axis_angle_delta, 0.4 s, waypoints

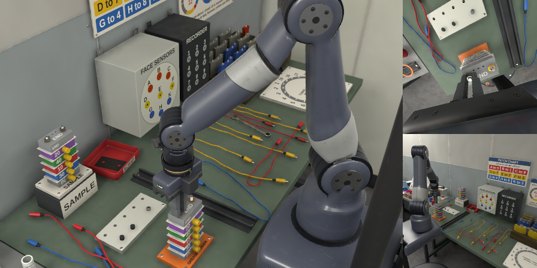R 348 192 167, 0 0 -100, -13 -99 0, 12. Base. Camera -93 826 943, 42 -69 -59, -85 -52 1

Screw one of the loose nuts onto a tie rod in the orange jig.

position: 0.0 0.0 0.1; rotation: 0.00 0.00 -1.00 22.6; gripper: 0.0
base: 0.0 0.0 0.0
